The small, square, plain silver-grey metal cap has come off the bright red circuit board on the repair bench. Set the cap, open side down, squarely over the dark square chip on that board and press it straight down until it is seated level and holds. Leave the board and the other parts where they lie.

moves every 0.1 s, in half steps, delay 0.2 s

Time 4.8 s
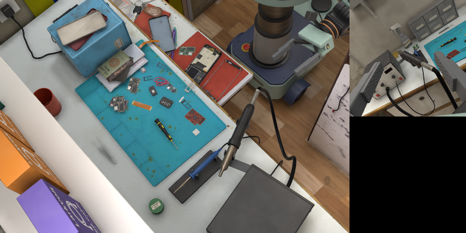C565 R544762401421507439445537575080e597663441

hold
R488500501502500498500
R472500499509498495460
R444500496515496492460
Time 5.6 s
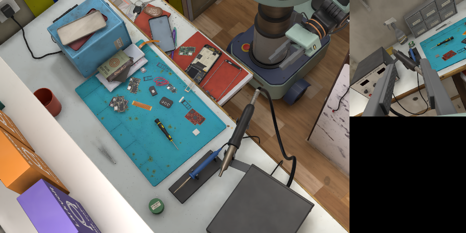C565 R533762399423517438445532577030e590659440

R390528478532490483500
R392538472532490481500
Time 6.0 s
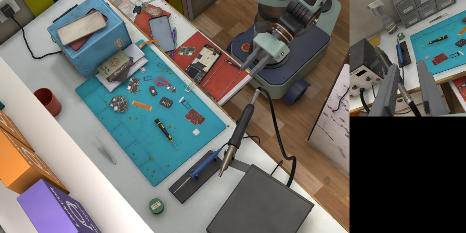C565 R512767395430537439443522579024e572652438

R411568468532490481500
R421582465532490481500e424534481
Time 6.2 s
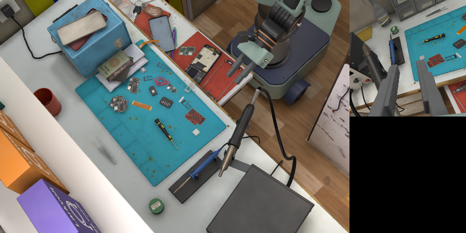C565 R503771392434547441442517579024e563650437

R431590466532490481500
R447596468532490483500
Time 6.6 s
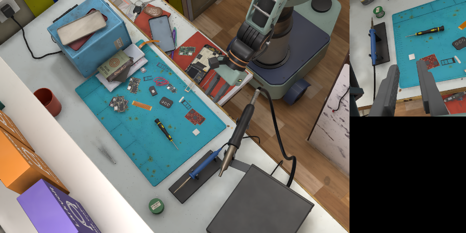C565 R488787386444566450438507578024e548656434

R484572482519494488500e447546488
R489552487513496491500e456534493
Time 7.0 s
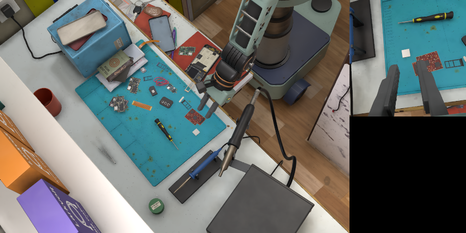C565 R483802382452577458435500576024e538667430

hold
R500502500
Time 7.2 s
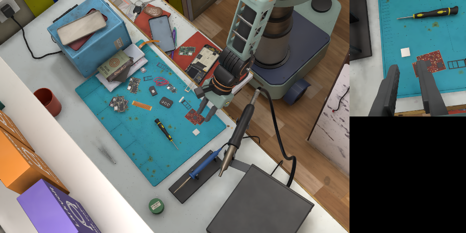C565 R483805381453578460435500576024e535669430

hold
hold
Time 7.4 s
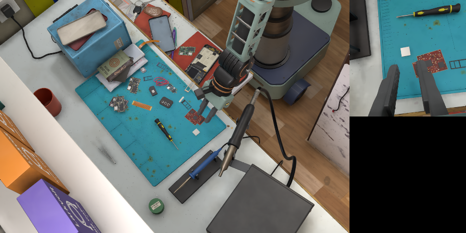C565 R483806381453579460435500576024e534671429

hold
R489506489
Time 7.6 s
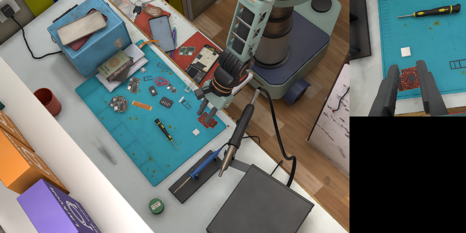C565 R483806380453578460435500576024e534671429

R480514478
R469526468
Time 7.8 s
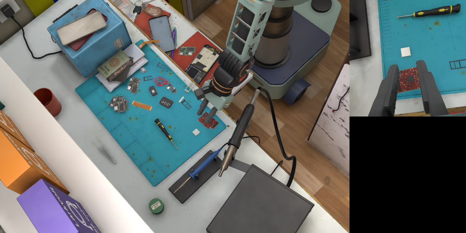C565 R483806380453578460435500576024e534671429

R468532466
R473538473
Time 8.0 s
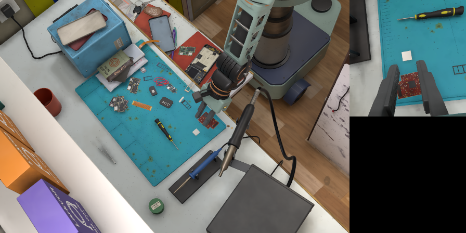C565 R481808378453579460435500576024e533672429

R480536480
R489530489
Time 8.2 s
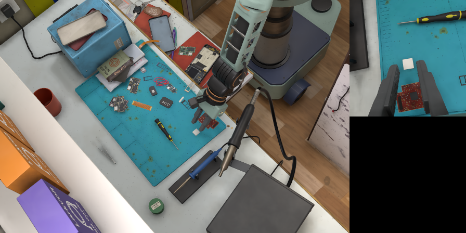C565 R477811375453578460435500576024e532677428

R495524493
R498516498
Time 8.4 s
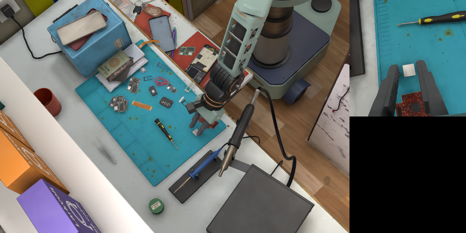C565 R476815373453579460435500576024e531681427

R500510498
R500504500
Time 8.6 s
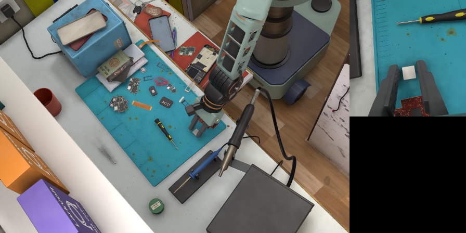C565 R475817372453578460435500576024e530683427

hold
hold
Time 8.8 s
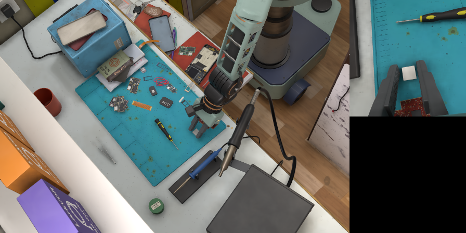C565 R475818372453578460435500576024e530685427

R502502500500500500490
hold
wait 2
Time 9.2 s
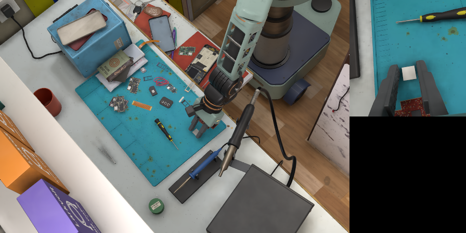C565 R475818372453578460435500576024e530685427

R500492502500498500493
R502478502
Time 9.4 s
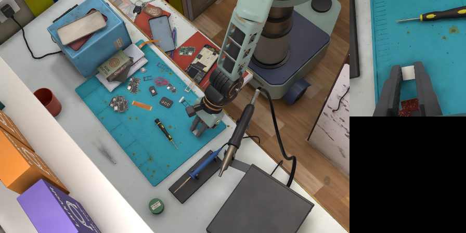C565 R475818372453578460435500576017e530685426

R513464511500496500500
R527456525500494500500
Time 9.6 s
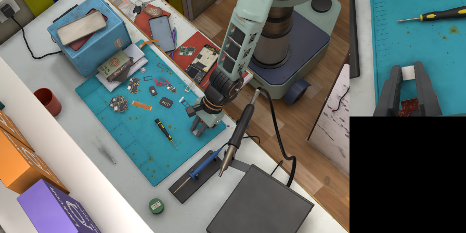C565 R475818372453578459435500576017e530685427

R540464537500492500500e505448513
R546482541500492500500
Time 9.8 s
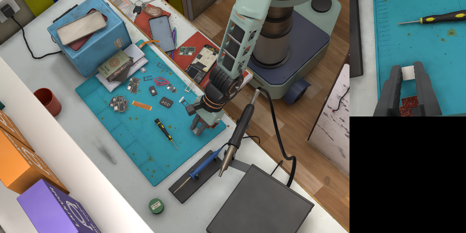C565 R476815373453578459434500575017e530682427

R542502535
R531512526500496500500
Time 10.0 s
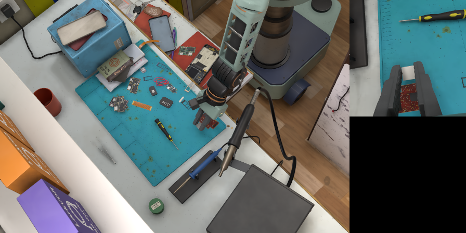C565 R479811376454578458432500574017e530676429

R518512516
hold
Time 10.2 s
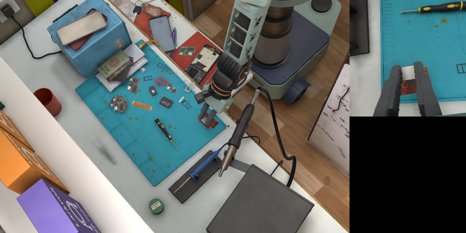C565 R484811380455578457431500572017e530674429

hold
hold
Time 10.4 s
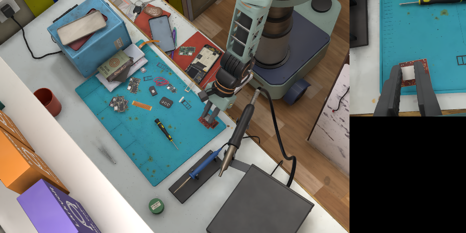C565 R486812381456578456430500571017e530675429

R498510498
R496520498
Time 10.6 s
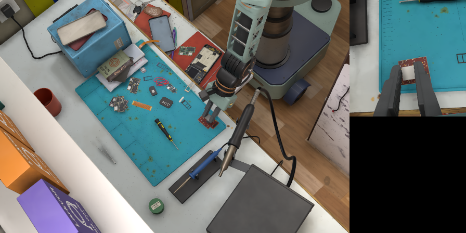C565 R486812382456578456430500571017e530675429

R496526498
R498520498
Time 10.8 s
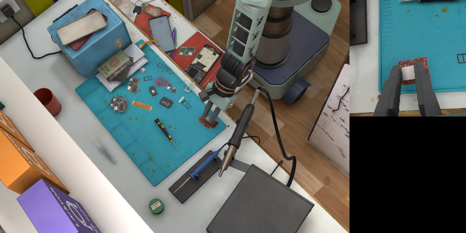C565 R486813382456578456430500571017e530675429

R500514500
R500510500
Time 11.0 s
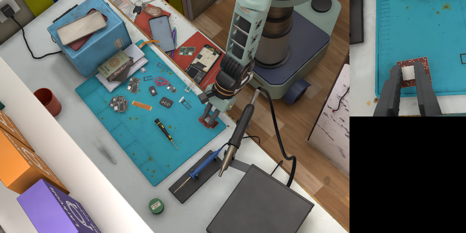C565 R485816381456578456430500571017e529678428

R500508500
R500506500
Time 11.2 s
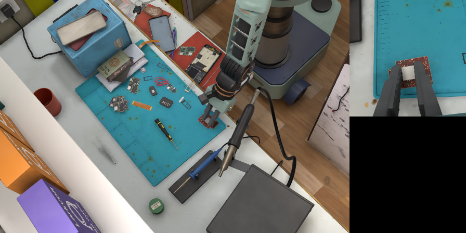C565 R485817381456578456430500571017e529679428

hold
hold
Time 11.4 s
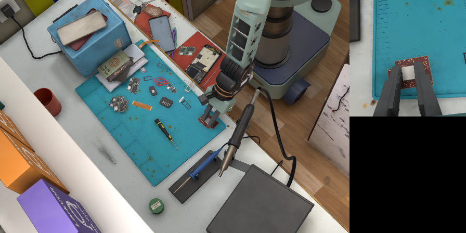C565 R485818381456578456430500571017e529680428

R500500500
hold
hold
hold
R500500500500500500510
R500500500500500500504
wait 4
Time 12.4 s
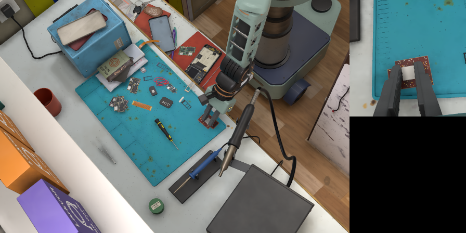C565 R485818381456578456430500571017e529680428

hold
hold
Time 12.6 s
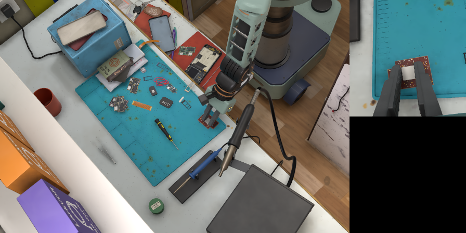C565 R485818381456578456430500571020e529680428

R500500502
R500496502
R500494502
R500492500
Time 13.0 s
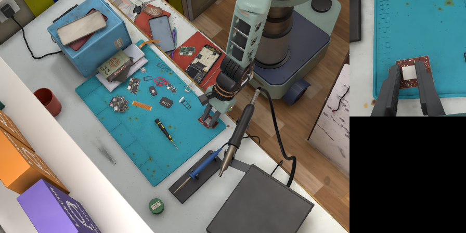C565 R485818381456578456430500571020e529680428

R500494500
hold
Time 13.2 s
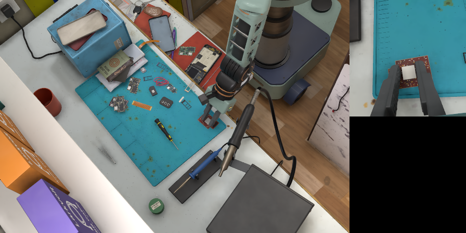C565 R485817381456578456430500571021e529679428

R500498500500500500479
R502498502
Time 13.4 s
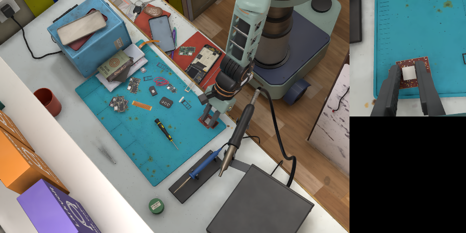C565 R485817381456578456430500571021e529679428

hold
R498498502
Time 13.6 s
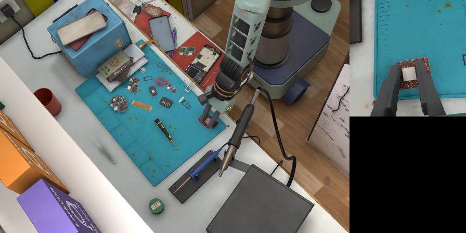C565 R485817381456578456430500571021e529679428

hold
hold
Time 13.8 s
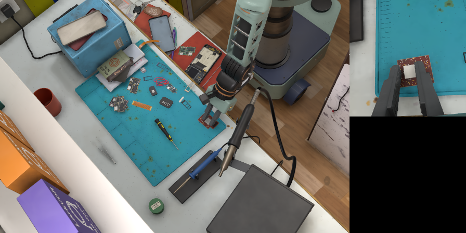C565 R486817381456578456430500571011e529679428

hold
R498502500
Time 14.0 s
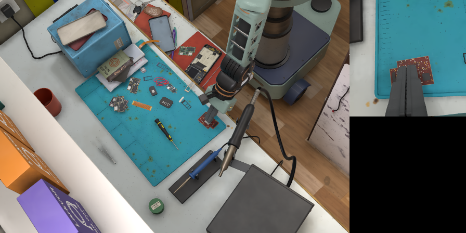C565 R485817381456578456430500571000e529679428

R498508496
R498510496
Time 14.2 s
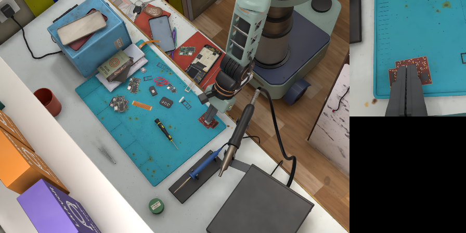C565 R485816382455578457430500572000e529679428

R500508498
R500508498
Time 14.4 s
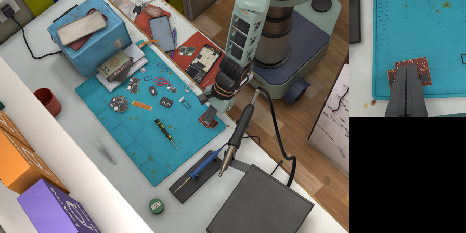C565 R485817381456578457430500572000e529679428

R500508500
R500508500
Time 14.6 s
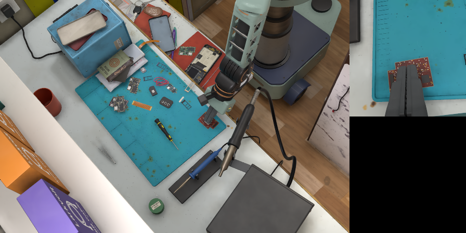C565 R485818381456578456430500571000e528680428

hold
hold
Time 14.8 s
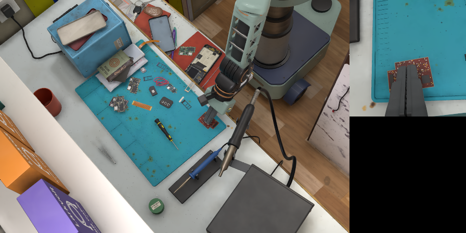C565 R485818381456578456430500571000e528681428

R502496502
R504484504502500500540
R507464509502500498540
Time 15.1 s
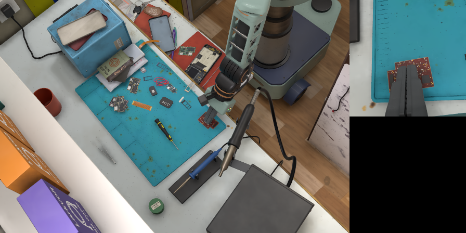C565 R485818381455578456430500571000e528681428

R510446517502500498540
R515434528500500498540
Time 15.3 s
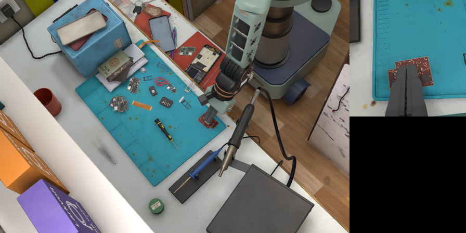C565 R485817381456578457430500571000e529680428

R520430536500500498540
R522436541502500498540
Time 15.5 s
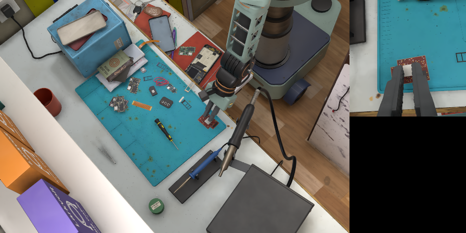C565 R486812383456579457430500571023e529675429

R522444539502500498540e497438528
R517458532e495454524
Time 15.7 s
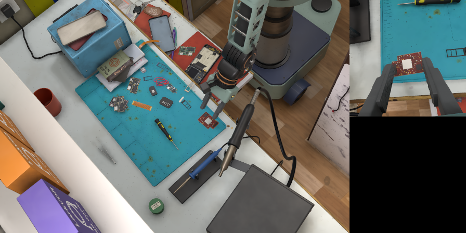C565 R488805386457579457430500571040e529668432

R513468526e496466518
R508482515e503482508
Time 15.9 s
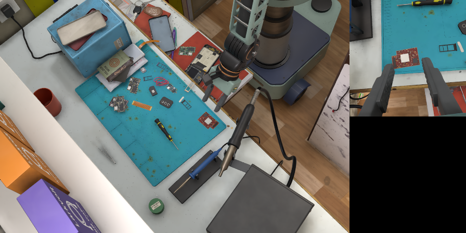C565 R490800390457580458430500571041e529662434

Re502492502
hold
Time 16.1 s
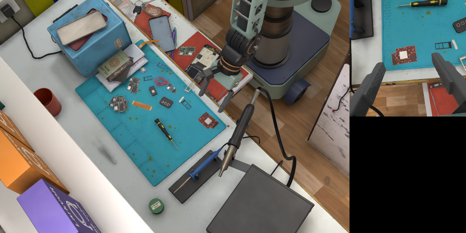C565 R491798392457580458430500571080e529658436

hold
hold
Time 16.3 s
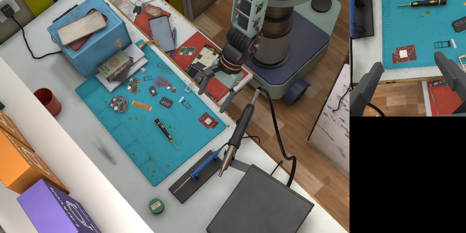C565 R491797392457580458430500571080e529657436

hold
hold
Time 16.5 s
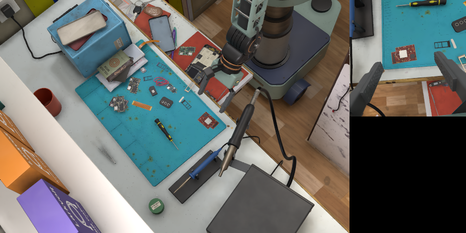C565 R491797392457580458430500571080e529657436

hold
hold
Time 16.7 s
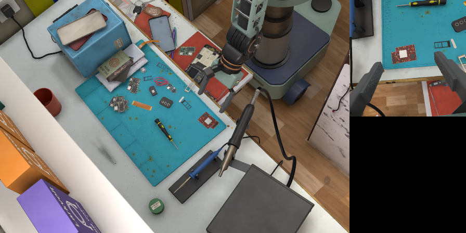C565 R491797392457580458430500571080e529657436

hold
hold
